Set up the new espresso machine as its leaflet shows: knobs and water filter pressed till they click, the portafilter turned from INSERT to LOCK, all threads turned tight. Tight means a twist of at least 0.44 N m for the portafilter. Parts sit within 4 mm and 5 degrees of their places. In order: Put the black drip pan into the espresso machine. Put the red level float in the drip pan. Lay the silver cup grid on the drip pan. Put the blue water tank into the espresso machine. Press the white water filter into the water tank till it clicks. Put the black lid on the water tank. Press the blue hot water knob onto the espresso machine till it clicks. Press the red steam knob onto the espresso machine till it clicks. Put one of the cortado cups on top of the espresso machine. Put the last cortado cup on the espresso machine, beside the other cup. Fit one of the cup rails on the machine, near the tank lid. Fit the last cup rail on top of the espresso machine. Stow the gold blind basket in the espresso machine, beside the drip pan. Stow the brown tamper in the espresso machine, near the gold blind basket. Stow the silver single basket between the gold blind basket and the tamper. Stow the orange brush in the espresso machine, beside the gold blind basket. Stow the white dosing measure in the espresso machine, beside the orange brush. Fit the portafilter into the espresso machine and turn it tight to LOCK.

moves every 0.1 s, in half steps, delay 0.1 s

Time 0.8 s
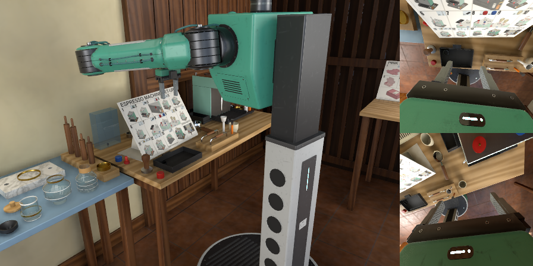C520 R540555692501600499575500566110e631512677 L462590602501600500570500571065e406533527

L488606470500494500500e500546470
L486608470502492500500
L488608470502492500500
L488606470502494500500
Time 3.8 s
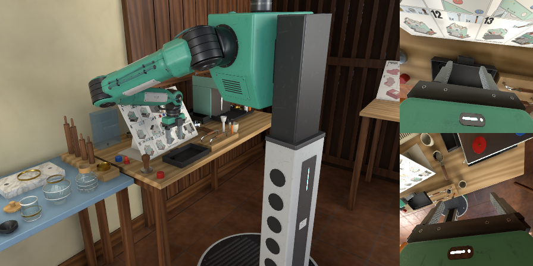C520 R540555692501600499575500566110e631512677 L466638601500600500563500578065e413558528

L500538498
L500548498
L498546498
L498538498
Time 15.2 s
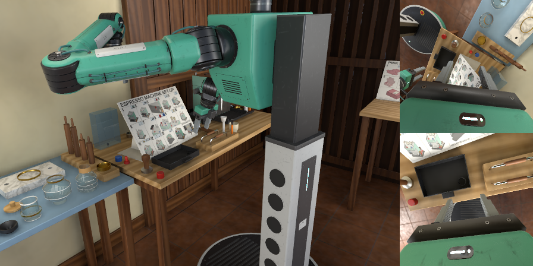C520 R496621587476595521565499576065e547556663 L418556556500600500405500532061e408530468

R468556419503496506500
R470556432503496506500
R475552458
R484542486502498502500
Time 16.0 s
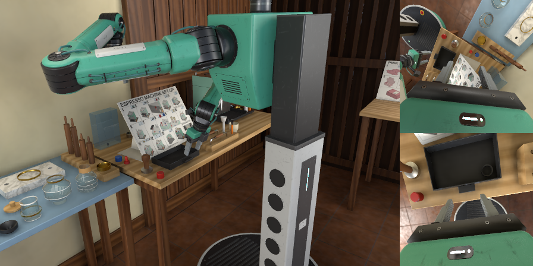C520 R487638571471593524562500578065e533568644 L418556556500600500405500532061e408530468

hold
hold
R504498501 L506498503
R506496501
hold
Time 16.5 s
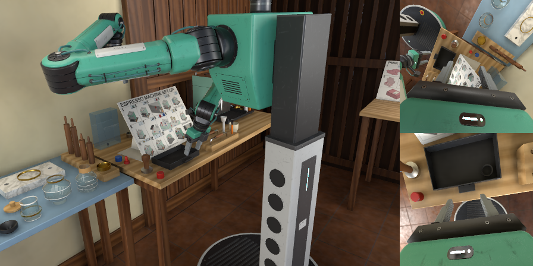C520 R487637571471593524562500578065e533568644 L418556556500600500405500532061e408530468

hold
hold
R493516507
R486534516
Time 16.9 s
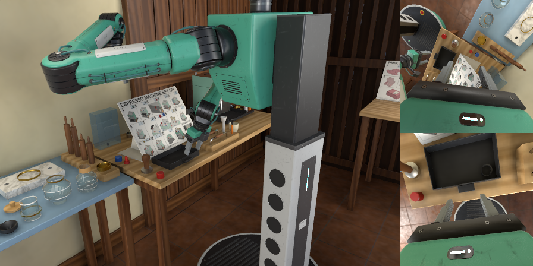C520 R487637571471593524562500578065e533568644 L418556556500600500405500532061e408530468

R483544520500498500500
R484544518
R488538513
R491530509
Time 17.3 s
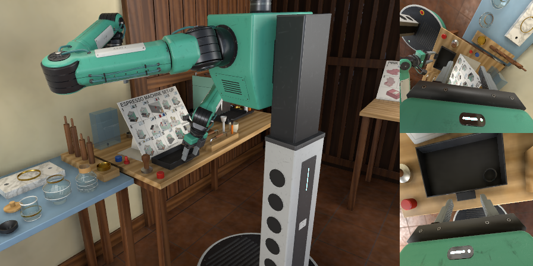C520 R483647575471593524562500579065e534570644 L418556556500600500405500532061e408530468

R495524505
R495518505
R498510502
Re504508499
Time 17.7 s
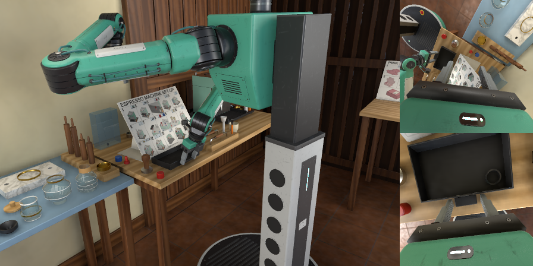C520 R482652576471593523562500579065e535571643 L418556556500600500405500532061e408530468

hold
R504498501
R504498501500500500460 L504496501
R502500500500500500460
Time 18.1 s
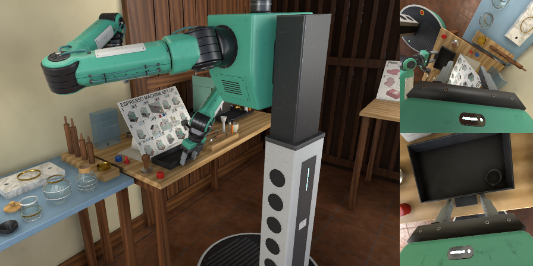C520 R482652576471593523562500579052e535572643 L418556556500600500405500532061e408530469

R502498500500500500460
R502498500500500500490
R502500500500500500490
R502500500500500500490
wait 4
R502480498
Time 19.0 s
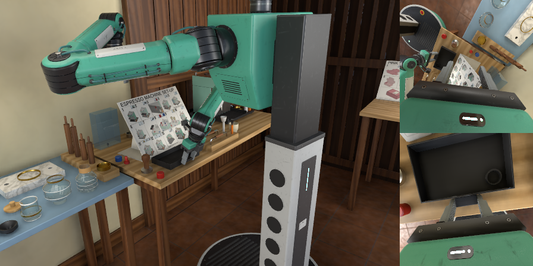C520 R482652576471593523562500579049e535572643 L418556556500600500405500532061e408530469

R502458500
R502434500
R502418500
R502408500
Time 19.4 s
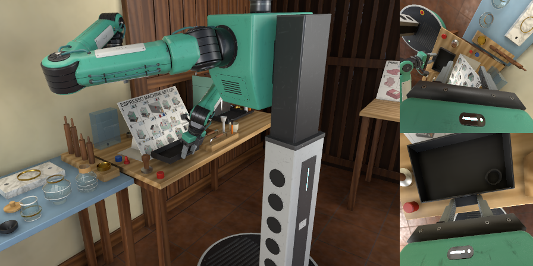C520 R482643576471593523562500579049e534569645 L418556556500600500405500532061e408530469

R502402500
R502402500e488458515
R502404500502500502500e489462511
R502416500
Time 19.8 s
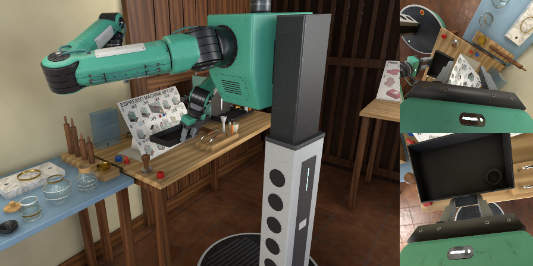C520 R482623576471593523562500579049e532560649 L418556556500600500405500532061e408530469

R502432498
R502460500
hold
hold
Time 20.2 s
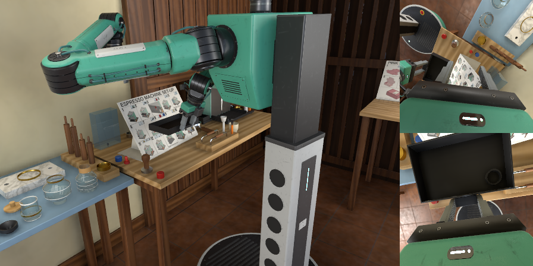C520 R482611576471593523562500579049e530553650 L418556556500600500405500532061e408530469

hold
B500498500
B501492502
B501483504
B502474506
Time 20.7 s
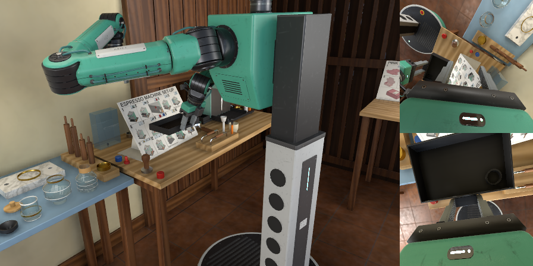C520 R483611577471593523561499579049e530553651 L419556556500600500405500531061e409530469

B503465507
B504457509
B505450511
B506444513
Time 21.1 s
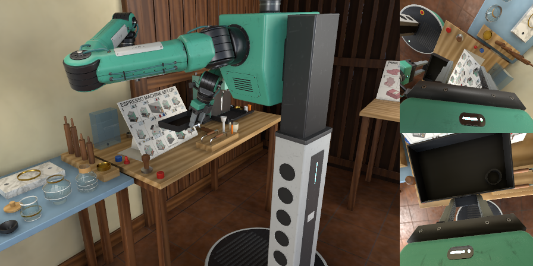C520 R494611589470593522559500580049e540553665 L432556566500600500404500529061e424530479

B506439514
B506434514
B506430515
B506428515
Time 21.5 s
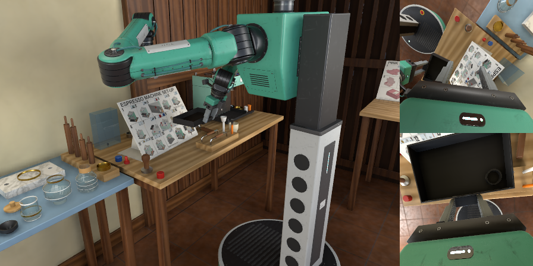C520 R508611603469593521556500583049e550553678 L446556579500600500403500525061e439530489

L504498501 B507428516
B507428516
B507431515
B506433514
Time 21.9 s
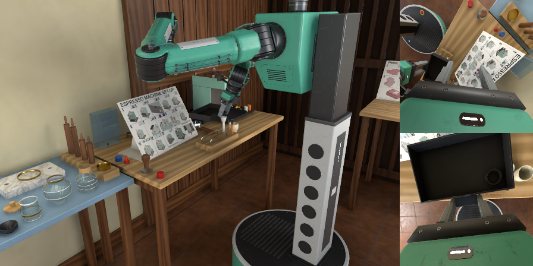C520 R526611623468593520552500585049e563553700 L465556596500600500402500521061e462530506

B506437514
B505442513
B505447511
B504455509
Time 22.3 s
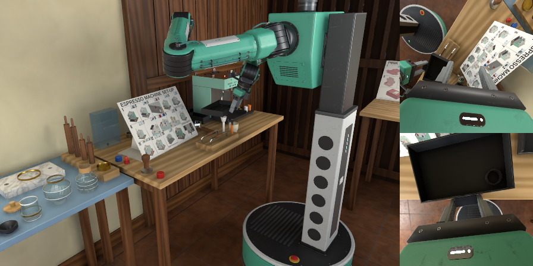C520 R540611641468593518549500587049e575553719 L480556611500600500401500517061e481530521

B503462508
B503471507
B502480505
B501489503
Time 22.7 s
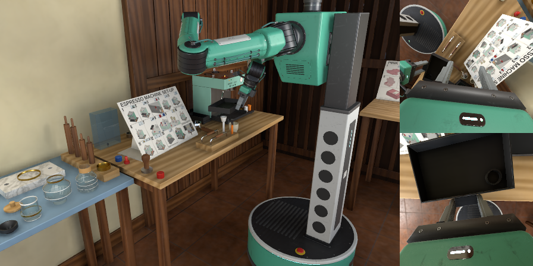C520 R548611651467593518547500588049e581553731 L489556620500600500401500515061e493530531

hold
hold
hold
hold
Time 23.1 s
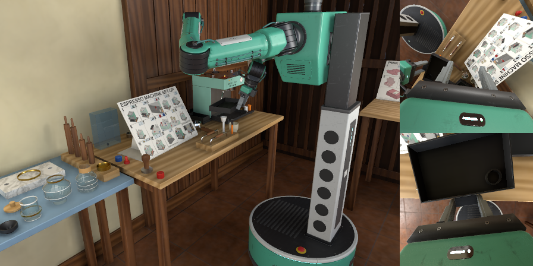C520 R548611652467593518547500588049e582553733 L489556620500600500401500514061e495530533

hold
R523506543500502502500
R542514582500504502500
R554518600500506500500
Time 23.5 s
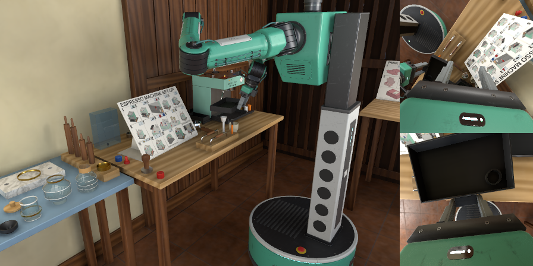C520 R551612657467593518548500588049e584553736 L489556620500600500401500514061e495530533

R558520598500506500500
R562522595502506500500e589498578
R567520591502506500500
R574520584 L502498498
